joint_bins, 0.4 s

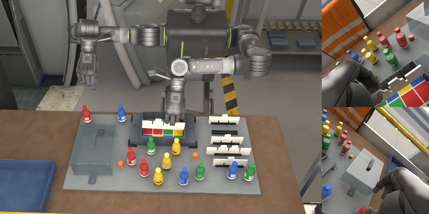R joints 124 90 -78 115 -91 88 -155, 400 -428 214, 6 0 -100, 100 0 6, 20, tips 15 23 125, 15 71 125, 6 44 75, -10 40 66, -22 39 60. L joints 115 2 -93 90 72 -82 90, 494 -124 115, -2 -7 -100, -100 4 1, 0, tips 15 -39 124, 21 -54 124, 4 -53 124, -10 -40 66, -22 -39 59. Torso joints 204. Base. Camera 1336 -132 1087, -69 -2 -73, -3 100 0

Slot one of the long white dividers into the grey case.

128 128 128 128 128 128 128 52 128 128 128 128 128 128 128 128 128 128 128 128 128 128 128 122 122 122 125 123 127 129 1 128 128 128 128 128 128 128 128 128 128 128 128 128 128 128 128 128 128 128
